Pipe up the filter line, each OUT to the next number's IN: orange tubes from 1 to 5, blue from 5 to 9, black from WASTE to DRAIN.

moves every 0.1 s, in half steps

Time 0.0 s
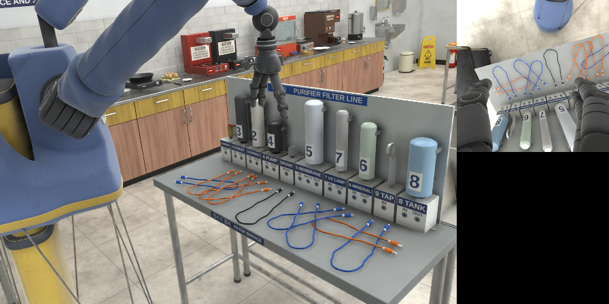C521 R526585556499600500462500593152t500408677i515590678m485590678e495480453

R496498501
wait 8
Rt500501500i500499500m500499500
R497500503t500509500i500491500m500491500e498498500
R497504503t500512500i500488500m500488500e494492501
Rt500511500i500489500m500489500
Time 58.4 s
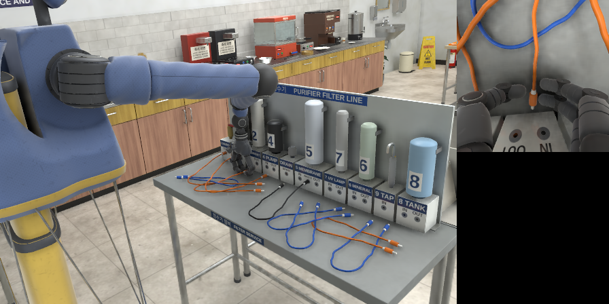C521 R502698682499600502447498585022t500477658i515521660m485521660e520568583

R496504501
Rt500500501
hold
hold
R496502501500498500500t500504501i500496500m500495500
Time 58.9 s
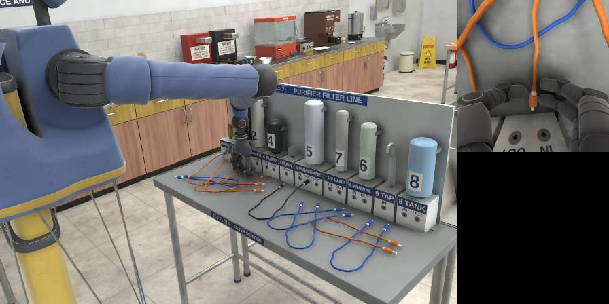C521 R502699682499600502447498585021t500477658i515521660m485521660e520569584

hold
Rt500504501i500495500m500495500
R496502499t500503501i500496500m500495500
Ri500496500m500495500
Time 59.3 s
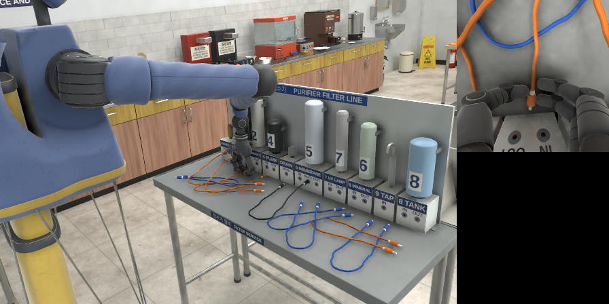C521 R502699682499600501447498585012t500482658i515516660m485516660e520569584

Rt500503500i500496500m500495500
Rt500498500i500496500m500501500
Ri500496501
Ri500495501
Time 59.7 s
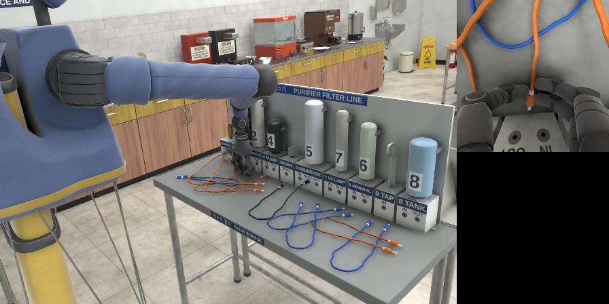C521 R502699682499600502447498584009t500482658i515512660m485514660e520569584

hold
Rt500499501i500495500
Ri500495500
Ri500495500
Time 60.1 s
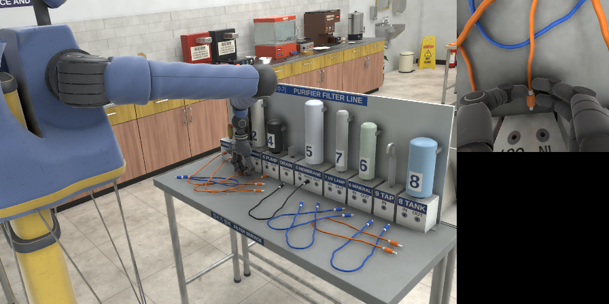C521 R502699682499600502447498585008t500481658i515507660m485515660e520569583

Rt500501501i500501500
Rt500504499i500499499m500497499
Rt500507498i500496498m500494498
R496498499t500509497i500494497m500493497
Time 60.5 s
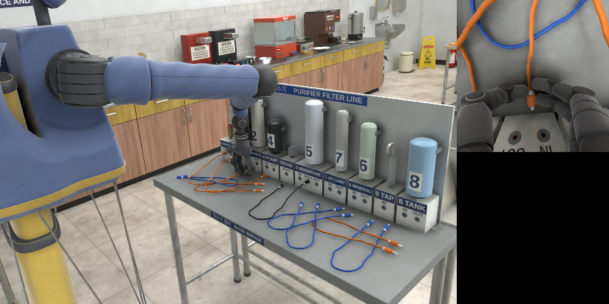C521 R502699682499600502447498585006t500482658i515506659m485515660e520569583

R496494501500502500500t500508497m500493497
R498486500503502495500e502490502
R498476500506500489500t500504499i500496499m500496499
R496460501512500481500t500503499m500497499
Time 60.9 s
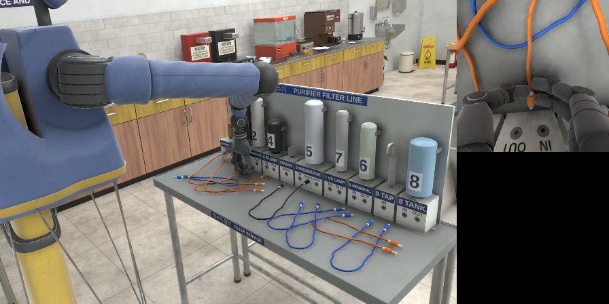C521 R502697682502600503447498585003t500484658i515506659m485513659e521566583

R492448500515498476500
R476448495512494481500t500504498
R465458497506488491500
R484488510495490505500
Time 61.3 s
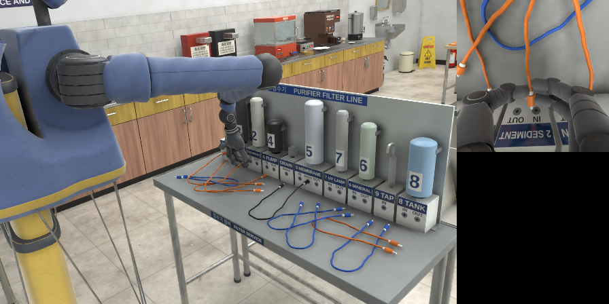C521 R498686682516598513443498582003t500483659i515506660m485513660e524559579

R509512523487494517500
R517518523489498517500e484512528
R514510516494500509500
hold
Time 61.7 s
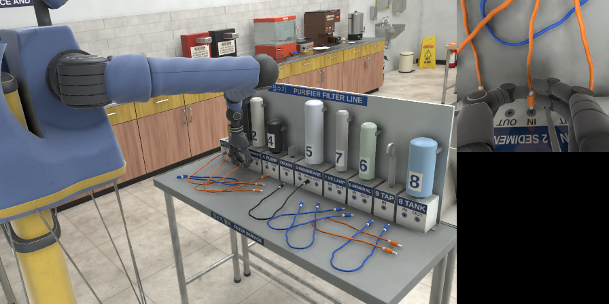C521 R501690686505600506441498581003t500483659i515506660m485513660e521561584

R498496500
hold
hold
hold
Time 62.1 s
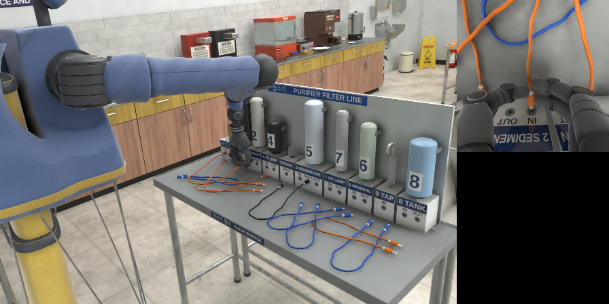C521 R501689686505600506441498581003t500483659i515506660m485513660e521561584

hold
R496496501505500493500
R496494501508500488500
R496496501506500491500
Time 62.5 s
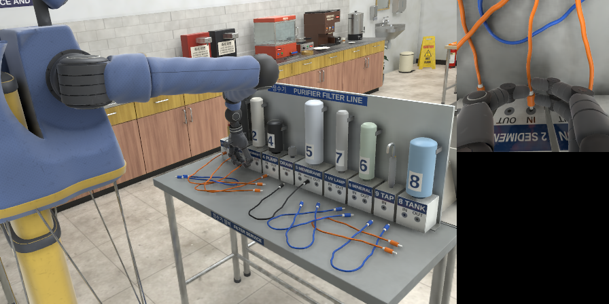C521 R501689686508599509441498581003t500483659i515506660m485513660e521560583

hold
R498498500
hold
hold
hold
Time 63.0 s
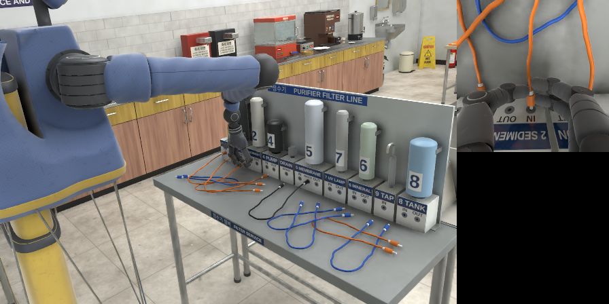C521 R501689686511599510441498581003t500483659i515506660m485513660e521560583

R500498500502502498500
R502500502503502495500
R503504503503500493500
R503504505
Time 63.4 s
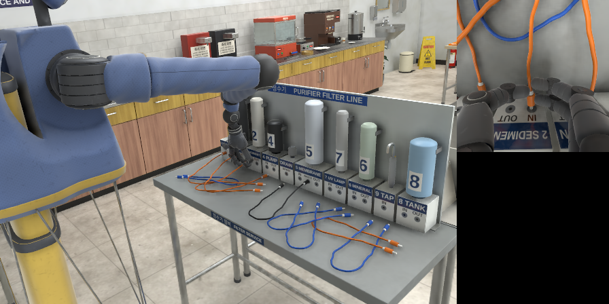C521 R502690687514598512442499581003t500483659i515506660m485513660e521561583

R503502505
R505498505
R504496507
R504494507
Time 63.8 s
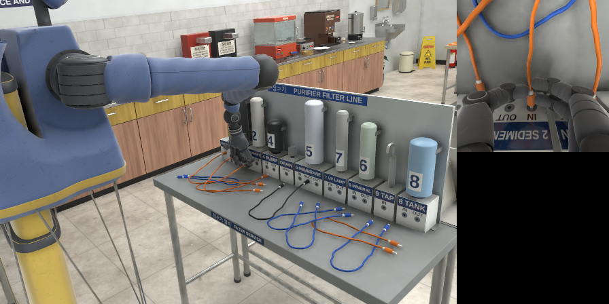C521 R504690688515598512442499581003t500483659i515506660m485513660e521561584

R506494507t500505498i500495498m500496499
R506494509t500506497i500495497m500495498
R504494509t500507497i500494497m500494498
R506494509t500508496i500493496m500494497
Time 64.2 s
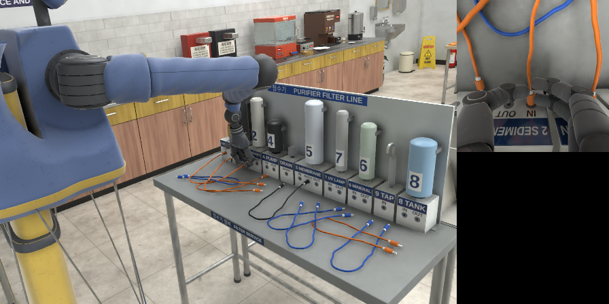C521 R505690689515598512442499581003t500483659i515505660m485512660e520561584

R508494510t500509495m500494497
R509496512t500510495i500492496m500493497
hold
R506496509
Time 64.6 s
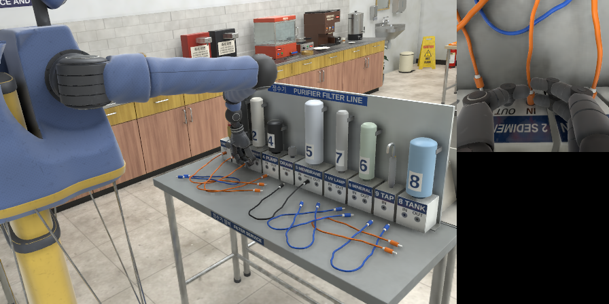C521 R506689690515598512442499581002t500484659i515505660m485512660e520561585

R506496509
hold
hold
R501496504t500508495i500495496m500495497
R496496501t500503498i500504499m500501499
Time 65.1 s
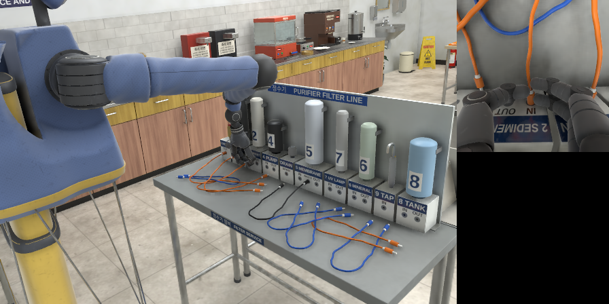C521 R505689690515598512442499581002t500484659i515505660m485512660e520561585

R496496501t500496500i500513500m500507500
R496494501t500493501i500516500m500509501
R494482499t500493501i500514500m500509501
R491470494t500495500i500507500
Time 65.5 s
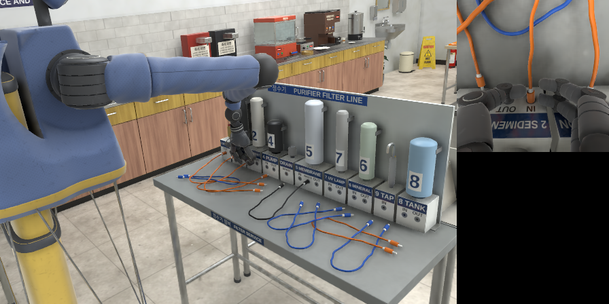C521 R505687689515598512442499581021t500477659i515520660m485521660e521560584

R489458476498502502500t500499499m500502500e511474485
R494454454497502505500
R522468432492502510500t500501500
R547490416489502517500
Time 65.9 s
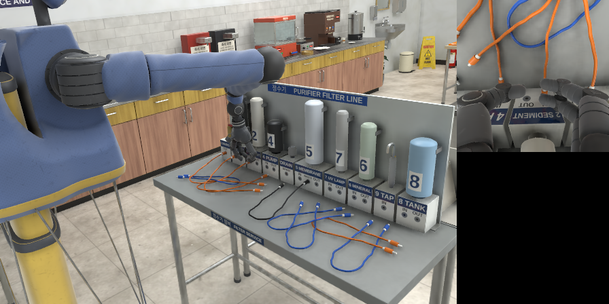C521 R506680680511599509443499582022t500477658i515521660m485522660e526555576

R559512420489504517500e529510434
R556530435491504514500e518514459
R543538460492502510500e506522482
R530538479495502505500
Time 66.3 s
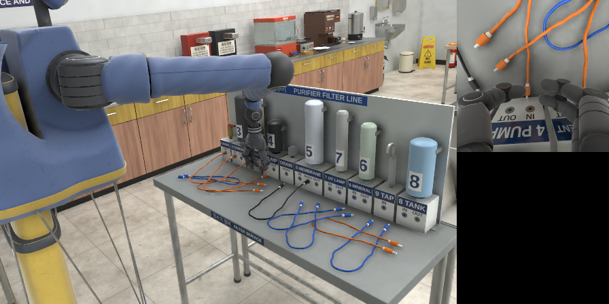C521 R519687665500600502445498583022t500477659i515521660m485522660e530557565

R518530490497500503500
R509520494
R503506497
hold
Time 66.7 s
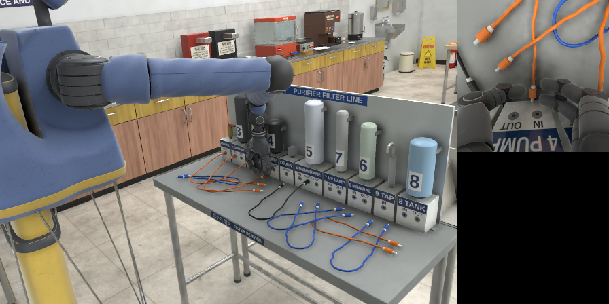C521 R521691664499600501445498583022t500477659i515521660m485522660e530560565

hold
hold
R499510504
R501522504
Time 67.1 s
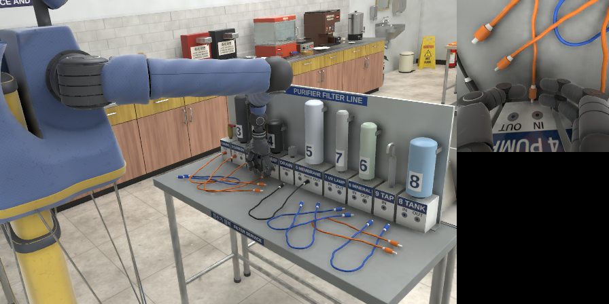C521 R522693664499600501445498583022t500477659i515521660m485522660e530561565

R500528502
R500528502
R498520500
R496512499
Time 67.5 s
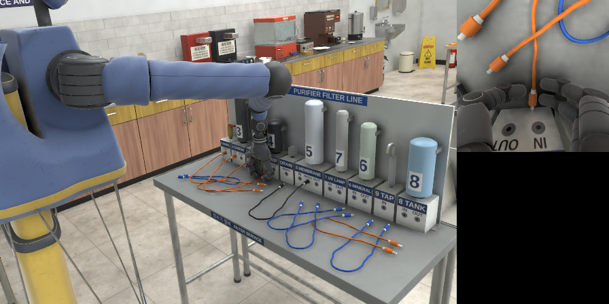C521 R522699665499600501445498583022t500477658i515521660m485522660e529565566

hold
hold
R498502500
hold
Rt500503501i500496500m500496500
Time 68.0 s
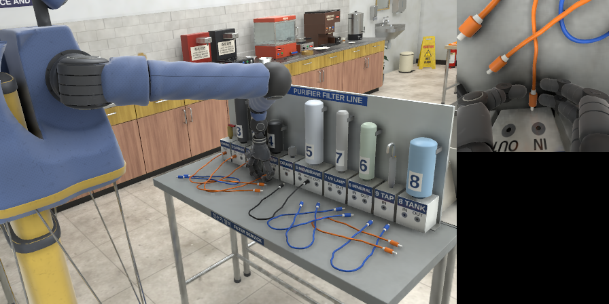C521 R522699665499600501445499583021t500477658i515521660m485522660e529565566

Rt500504500m500495500
R496502501500498500500i500495500
Rt500503500i500496500m500495500
R498502498t500502501i500496501m500495501
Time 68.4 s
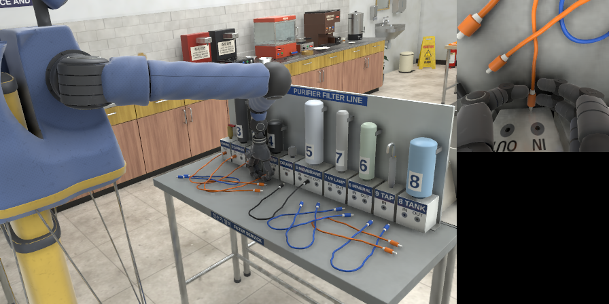C521 R522699665499600501444499583011t500482658i515516659m485516660e529565567

Rt500502501i500496501
Rt500503501i500496500m500500501
Rt500498501i500495500m500501500
Ri500495500
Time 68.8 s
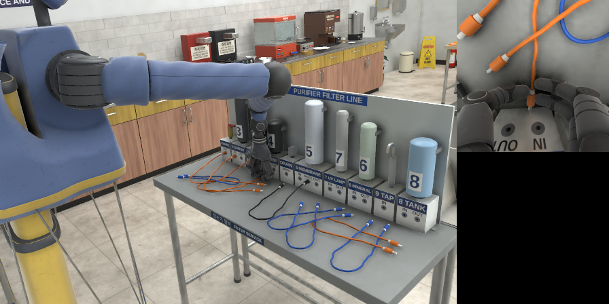C521 R522699665499600501444498583007t500483658i515512660m485515660e529565566

Ri500495500
Ri500495500
Ri500495500
Ri500495500
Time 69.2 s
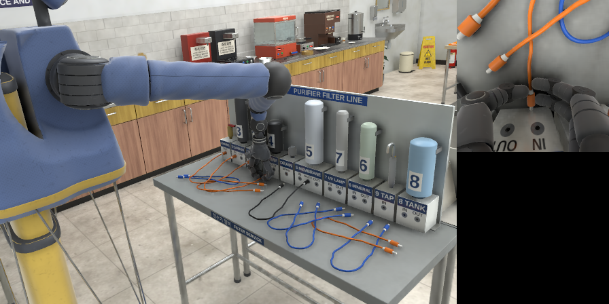C521 R522699665499600501444498583006t500482658i515507660m485515660e529565567

Ri500495500
Rt500504499i500499499m500497499
Rt500507498i500497498m500495498
Rt500510496i500495497m500492497
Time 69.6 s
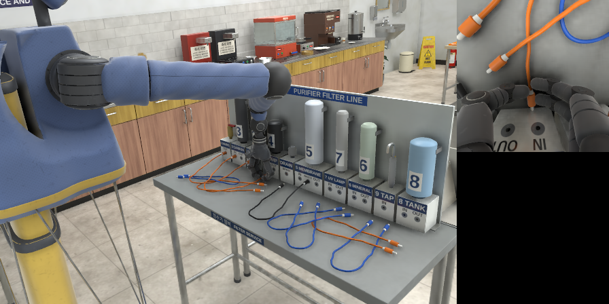C521 R522699665499600501444498583004t500483658i515505659m485514660e529565567

R498498498500502500500
R498494498i500494497
R498484498503502495500t500508496m500493497
R496472499508500488500t500506498i500495498m500495498e509480484
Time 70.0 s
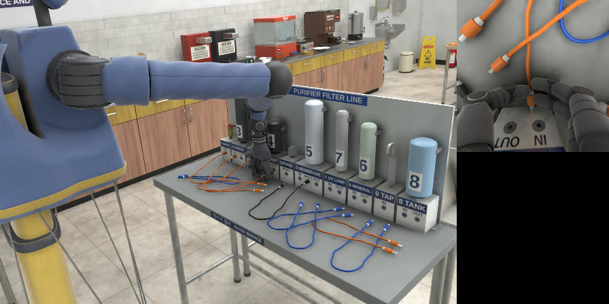C521 R522697664502600503445498584002t500485658i515505660m485512659e529565565

R491454498516500478500t500504499i500497499m500497499
R486438501522500471500
R467430507527500472500i500496498
R445432520528498480500e512474471
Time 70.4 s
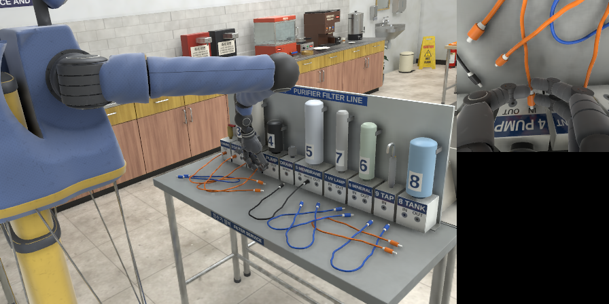C521 R518684666521596520444495583002t500484659i515506660m485513660e533557557

R428462536521496502500m500496499
R426500547509494525500t500506497i500495497m500495498
R459530546497492533500i500494497
R498540537490492531500t500508496m500494497
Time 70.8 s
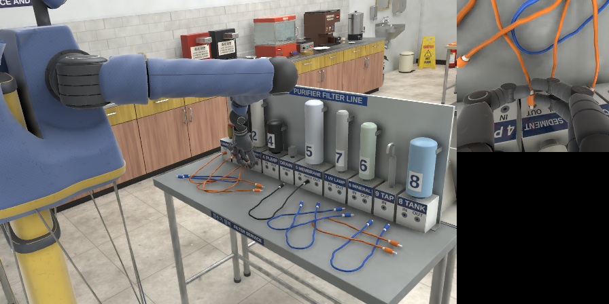C521 R506684674508596526443483580002t500484659i515505660m485512660e533560558

R513532524490496521500t500508495i500493496m500493497
R511518514492498512500t500509495i500493496
R504506507t500508496
Rt500505497i500496498m500496498
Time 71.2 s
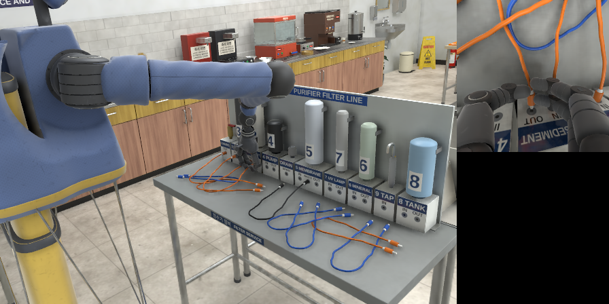C521 R508689678496598520443481580001t500485659i515505660m485512660e531564562

R498498498500500500500
hold
Rt500505498
hold
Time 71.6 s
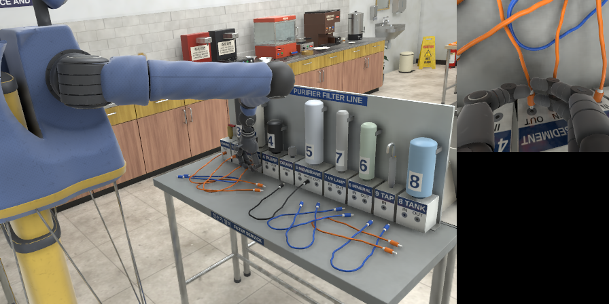C521 R508689678496598520443481580001t500484659i515505660m485512660e531564562

hold
R498498502505500493500e501500496
R501498504510502488500
R500496502
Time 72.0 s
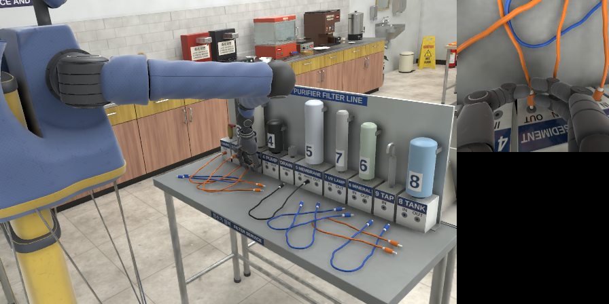C521 R509690679501597524442481580001t500484659i515505661m485512660e531564561

hold
R498498500502500498500
R496498501
R496498501500500500500
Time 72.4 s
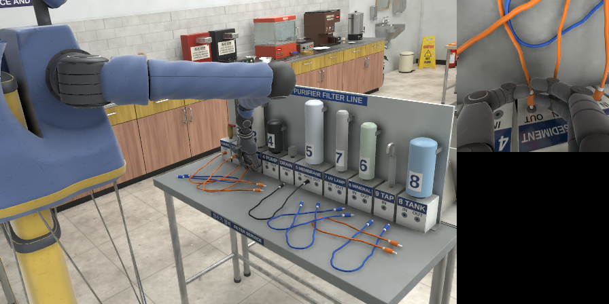C521 R509690678502597525442481579001t500484659i515505661m485512660e531564560

hold
hold
R498496500
R496494501498502502500
R497494503498504502500
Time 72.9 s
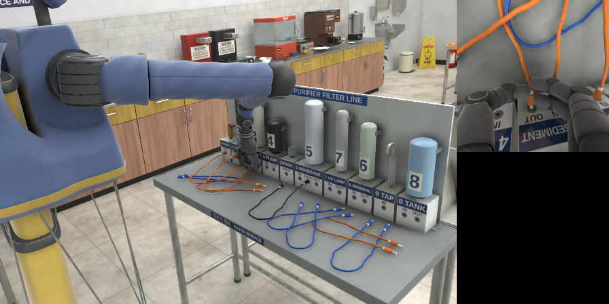C521 R509689678501597524443481580001t500484659i515505661m485512660e531564560

R501498504
R503502505
R503500505
R504496507
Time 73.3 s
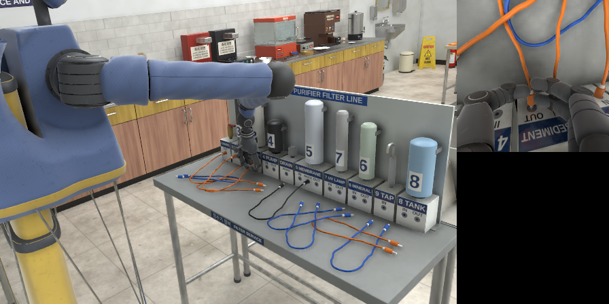C521 R510690679501597524444481581001t500484659i515505661m485512660e531564561

R504494507t500506497
R504494507
R506492509i500495497m500495498
R506492509t500507496i500494497
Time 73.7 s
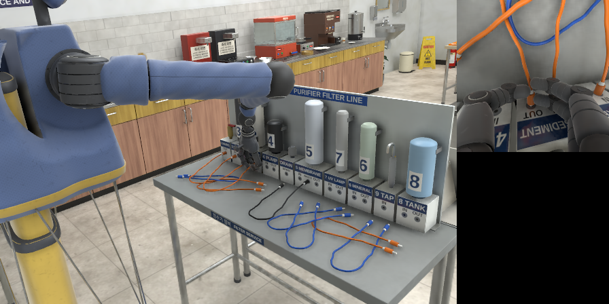C521 R511689681501597524444481581001t500484659i515505661m485512660e531564562

R506492511t500508495i500494496m500494497
R508494510t500509495i500493496e497494513
R508494510t500510494m500493496
R506494511i500492496
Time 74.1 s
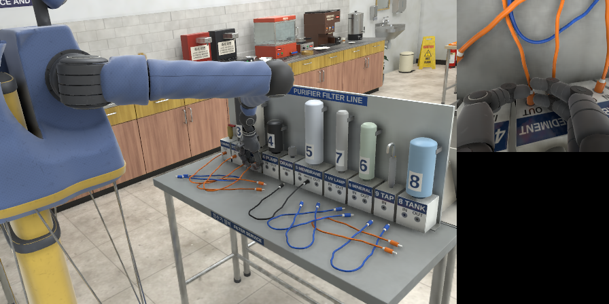C521 R512689682501597524444481581001t500484659i515504660m485511660e530563563

hold
R506494509i500493496
hold
hold
